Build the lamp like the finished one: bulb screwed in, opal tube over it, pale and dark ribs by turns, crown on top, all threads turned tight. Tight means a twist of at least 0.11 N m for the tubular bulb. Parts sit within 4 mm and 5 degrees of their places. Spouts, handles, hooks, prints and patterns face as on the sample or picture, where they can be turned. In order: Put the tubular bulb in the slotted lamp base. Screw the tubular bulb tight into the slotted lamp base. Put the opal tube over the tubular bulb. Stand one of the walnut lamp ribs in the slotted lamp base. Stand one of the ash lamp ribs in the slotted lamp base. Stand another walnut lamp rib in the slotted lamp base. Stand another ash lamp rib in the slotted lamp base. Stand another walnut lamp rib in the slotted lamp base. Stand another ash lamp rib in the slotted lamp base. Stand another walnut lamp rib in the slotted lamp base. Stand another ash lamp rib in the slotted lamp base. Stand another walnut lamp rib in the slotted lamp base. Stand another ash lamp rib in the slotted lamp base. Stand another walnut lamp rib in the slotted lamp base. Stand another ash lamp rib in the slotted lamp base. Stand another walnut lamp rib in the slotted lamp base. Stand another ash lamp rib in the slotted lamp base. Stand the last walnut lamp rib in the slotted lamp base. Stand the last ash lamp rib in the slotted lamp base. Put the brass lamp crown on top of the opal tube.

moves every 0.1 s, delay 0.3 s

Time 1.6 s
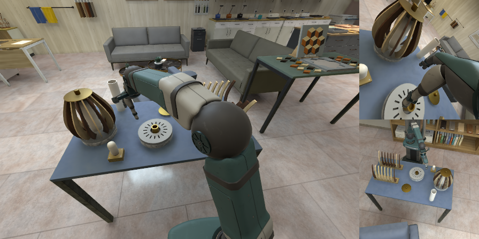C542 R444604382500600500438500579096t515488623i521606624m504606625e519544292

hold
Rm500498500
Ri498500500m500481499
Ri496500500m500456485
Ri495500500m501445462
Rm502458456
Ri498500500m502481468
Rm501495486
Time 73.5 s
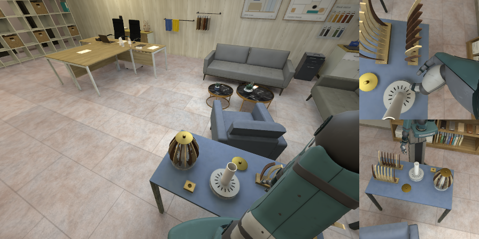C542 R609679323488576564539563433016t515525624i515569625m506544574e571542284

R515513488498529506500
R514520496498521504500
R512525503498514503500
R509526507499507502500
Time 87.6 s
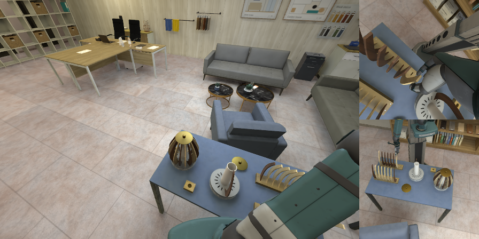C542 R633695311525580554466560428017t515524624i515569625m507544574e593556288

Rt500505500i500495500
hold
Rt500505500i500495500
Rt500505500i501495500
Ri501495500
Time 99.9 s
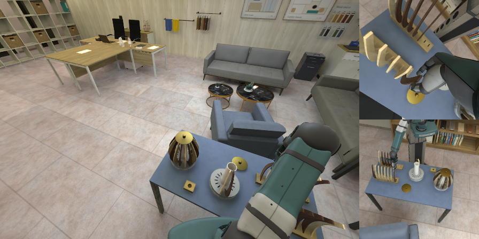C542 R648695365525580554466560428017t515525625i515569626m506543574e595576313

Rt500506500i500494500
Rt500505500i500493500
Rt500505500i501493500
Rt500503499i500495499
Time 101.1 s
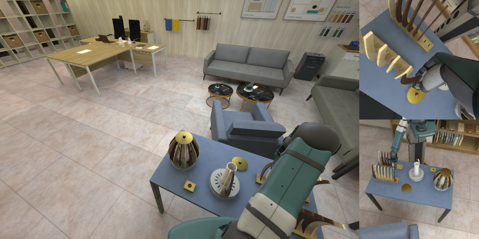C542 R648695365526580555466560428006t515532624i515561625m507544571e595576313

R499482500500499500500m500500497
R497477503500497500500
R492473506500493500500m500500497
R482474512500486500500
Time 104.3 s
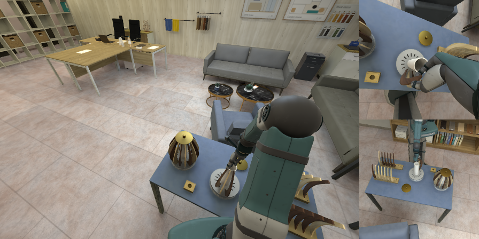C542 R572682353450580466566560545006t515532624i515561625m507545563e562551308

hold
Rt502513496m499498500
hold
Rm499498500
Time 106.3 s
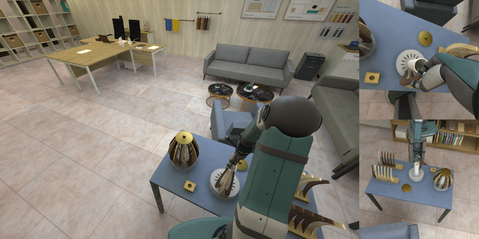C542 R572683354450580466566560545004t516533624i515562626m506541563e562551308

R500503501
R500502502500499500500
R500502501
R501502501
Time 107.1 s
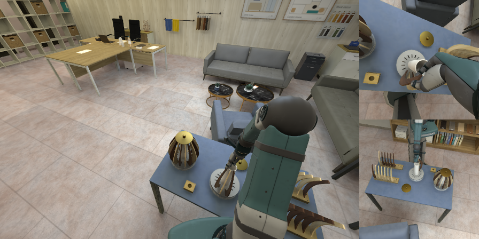C542 R572685355451580465565560546004t516533624i515562626m506541563e563553310

R497503498
R496503497
R496502497
R496503497500501500500
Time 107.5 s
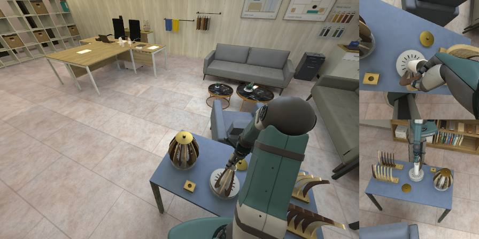C542 R572686355451580465565560546004t516533624i515562626m506541563e563553311

R496503497
R497504497
R499504497500501500500
R499504496
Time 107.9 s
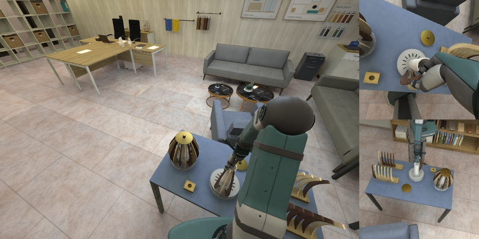C542 R570687354451580466566560546004t516532624i515562626m506541563e562553311

hold
R500501499
hold
hold
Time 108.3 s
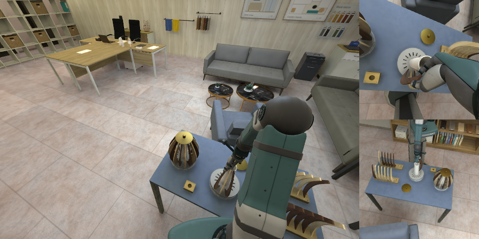C542 R569689352450580466566560545004t516532624i515562626m506541563e562554312

R500499500t501510497i502489497
R500498500t500503499i500496499
R500496501t500499500i500501500
R501495501t500497500i500503500
R502493501500501500500t500496500i499505500
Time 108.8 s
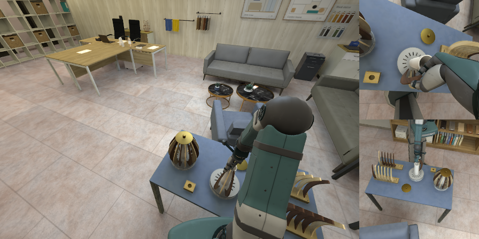C542 R569689352450580466566560545004t516532624i515562626m506541563e562554312

R504491502t500493500i500507499m500500502
R508486503500504500500t500495500i500505499m500501505
R513482503500508500500m500502509
R519486502500515500500i500500501
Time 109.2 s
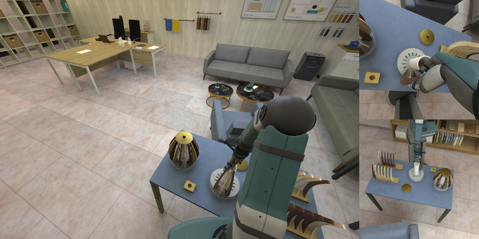C542 R570687352450580467567560544010t516528625i515566626m506541563e562553310

R524492500500522500500i500499500m500500502
R531497499500530500500m500501502
R537499497500536500500
R543500496500542500500t500501500
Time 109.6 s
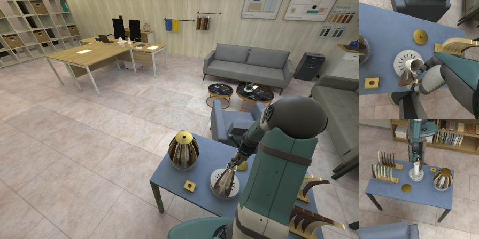C542 R576681354445580475573560533017t515524625i515570626m506542572e563550307

R547500496500547500500m500501502
R549500496500548500500
R549501496500547500500
R548500497500547500500
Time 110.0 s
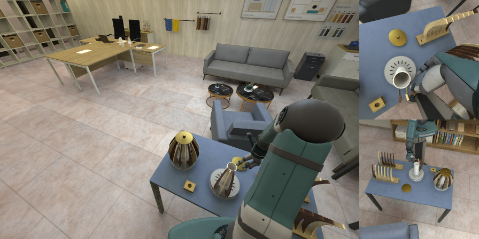C542 R592680354440580508579560490017t515524625i515569625m506543573e569551304

R547500498500546500500
R546500498500545500500
R546500499500544500500
R546501500500544500500
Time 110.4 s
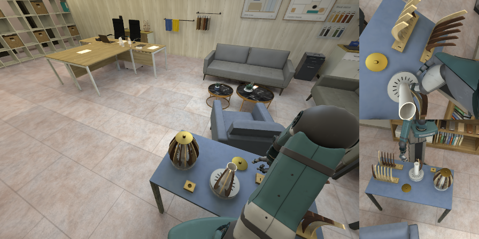C542 R613680354459580544554560441016t516525624i515569625m506543574e577553302

R546503501500542500500
R543507504500538499500
R539512507500533499500
R534519510500527499500
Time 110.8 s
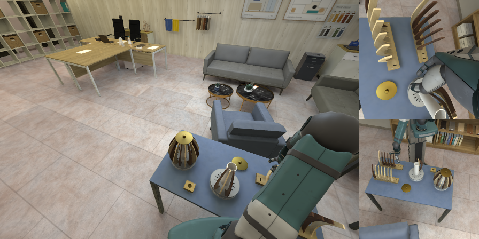C542 R634680354493580559508560420016t516525624i515569625m506543574e585558302

R528524512500520500500
R520525512500513499500
R514522510501507499500
R507515507501503499500
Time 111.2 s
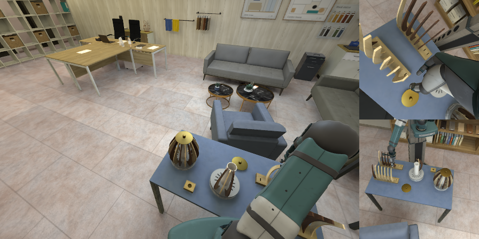C542 R651687357520580556473560424016t516525624i515569625m506543574e594568306

R503509504
R500504502500500500500
hold
hold
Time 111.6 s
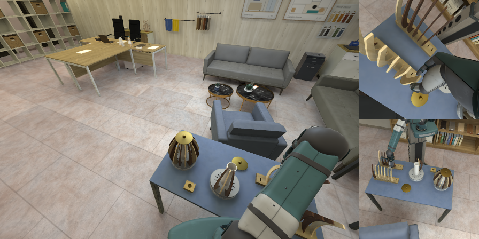C542 R657695361526580555466560428016t516525624i515569625m506543574e599577310

hold
Rt500505500i500496500
hold
Rt500505500i500496500
Rt500505500i500496500
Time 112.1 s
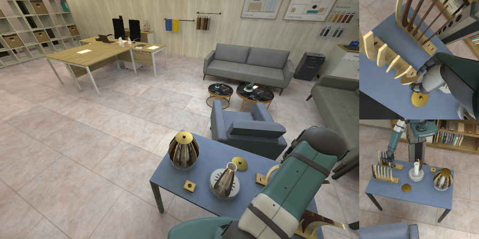C542 R657695361525580555466560428016t516525624i515569625m506543574e599578311

Ri500496500
Rt499505500i500495500
Rt500503499i500497499
Rt500508497i501493497m500500498
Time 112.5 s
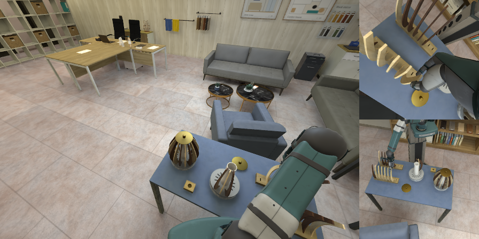C542 R657695361525580555466560428008t516531625i515565625m506544574e599578311

Rt501512496i502489496m500500497
Rt501513496i502488497
R500499500m500500497
R500497500m500500497
R500493500i501489496m500500497
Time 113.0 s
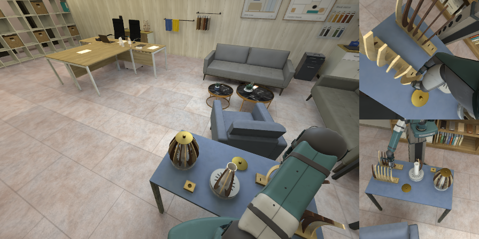C542 R657695361525580555466560428006t515533624i515563625m506544573e599578311

R500489500m500500497
R500485500
R500483500m500500497
R499479502500499500500
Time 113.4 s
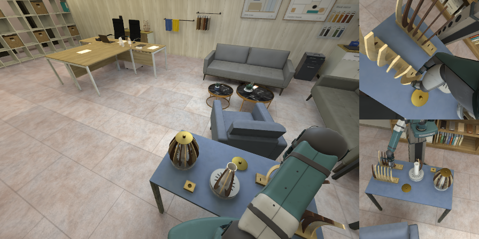C542 R657694361525580554466560428006t515533624i516562625m506544569e599578311

R495474504500497500500i502489497m500500497
R489469509500493500500
R482465515500487500500
R473468523500481500500m500501498
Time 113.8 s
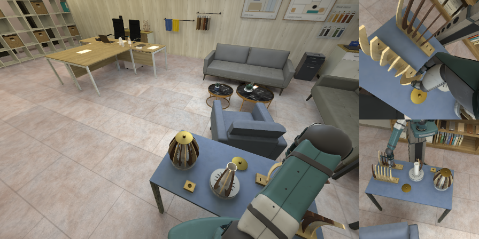C542 R656687361525580555467560427005t515533624i515562625m506544566e597574309

R464475529500475500500
R456485534500470500500
R451493537500466500500
R447499535500464500500
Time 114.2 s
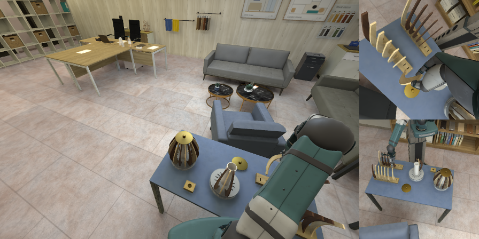C542 R649674368515580558480560423005t515533624i516563625m506544564e590566308

R446500530500464500500
R447499524500464500500
R447499517500464500500
R447500508500465500500
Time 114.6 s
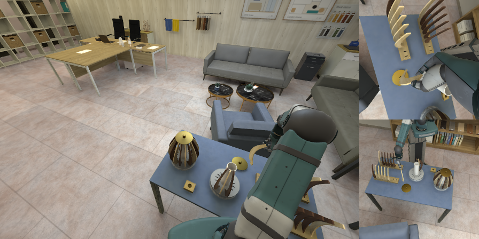C542 R628670382487580559517560422006t515533624i516563625m506545562e581563313

R448500500500466500500
R449499492500466500500
R449500483500466500500
R452502476500467500500
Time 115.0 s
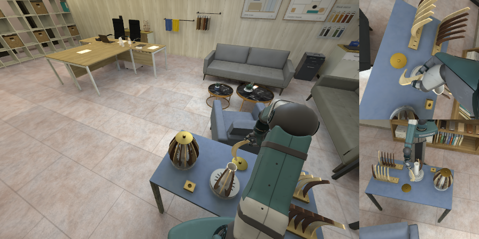C542 R604670389459580544554560441006t515533624i516563625m506545562e572561316

R456504469500469500500
R463507465500470500500
R471511462500472500500t502511496
R481516464499477500500
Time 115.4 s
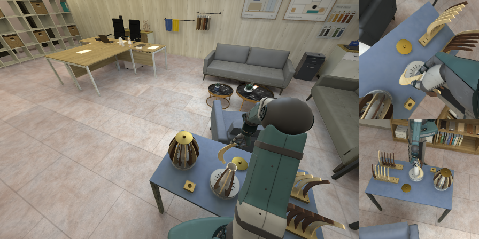C542 R582670382443580520575560474006t515533624i516563625m506545562e563554312

R491518468499482500500
R499518475499487500500
R503515482500492500500
R505512489500496500500
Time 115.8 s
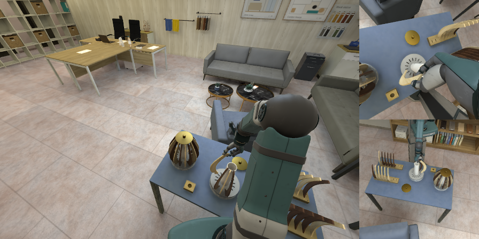C542 R569675366440580497580560505005t516534624i516563625m506545562e559549307

R505507495
R504504498
hold
hold
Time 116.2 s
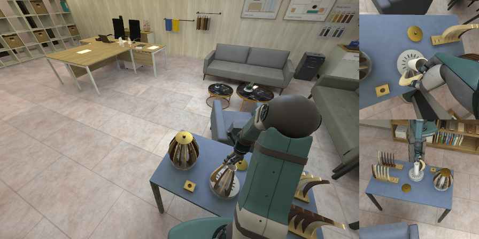C542 R569681357441580489578560516005t516534624i516563625m506545562e560550307

hold
Rt501511497m499498500
hold
Rm499498500
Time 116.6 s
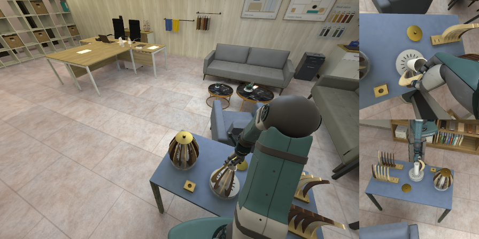C542 R570682357441580488578560516005t516534624i516563625m506545562e561550308

Rm500498501
hold
Rm500498501
hold
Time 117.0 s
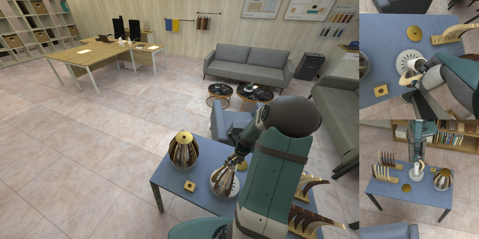C542 R570682357441580488578560516005t516533624i516563625m505543562e561550308

hold
hold
hold
hold
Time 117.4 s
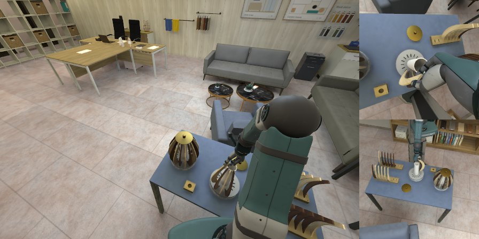C542 R570682357441580488578560516003t516533624i516563625m506541564e561550308

hold
R500501501
R500502501
R501502501
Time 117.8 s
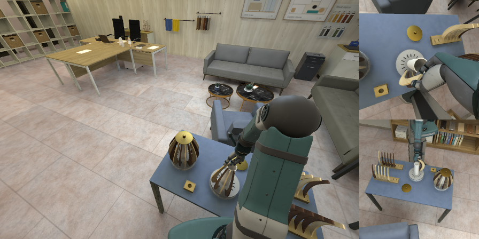C542 R570682357441580488578560516003t516533624i516563625m505541564e561550308

R501503500
R501503500
R500503501
R501503501500499500500
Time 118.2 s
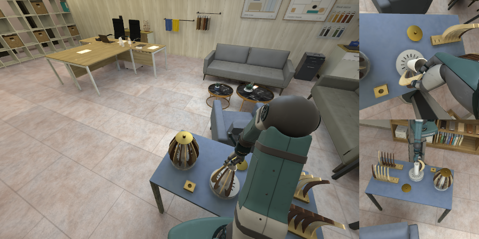C542 R571683357441580488578560516003t516533624i516563625m505541564e561551308

R501503501
R501503501
R501502501
R502502500
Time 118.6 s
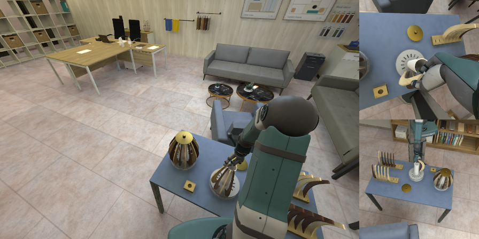C542 R571684357441580488578560516003t516533624i516563625m505541564e562552309

hold
R501502500
R500502500
R498503500
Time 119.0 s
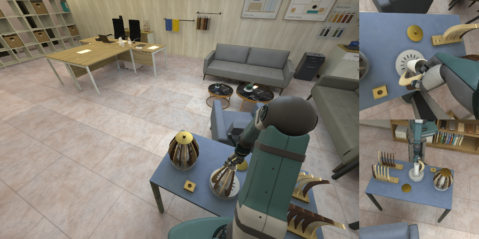C542 R572685358441580488578560516003t516534624i516563625m505541564e562552310

R496502499
R495502499
R495501499
R495502499
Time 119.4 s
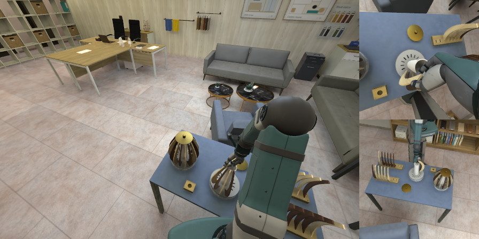C542 R571686358441580488578560516003t516534624i516563625m505541564e562553311

R495503499
R495503498
R495504498
R496504499
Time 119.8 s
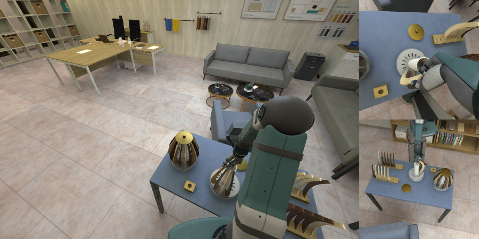C542 R569687357441580488578560516003t516533624i516563625m505541564e562553311

R497505499
hold
R500501500500501500500
Ri501491497
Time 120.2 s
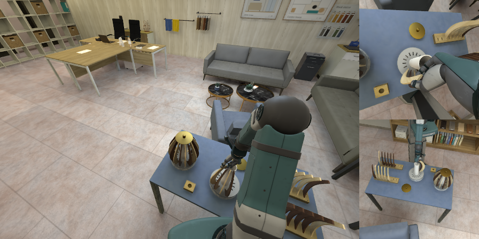C542 R567689357441580488578560516004t516533624i516563625m505541564e561553312

hold
Rt501509497i501493498
R500499500t500503499i500498499
R500498500t500499500i500501500
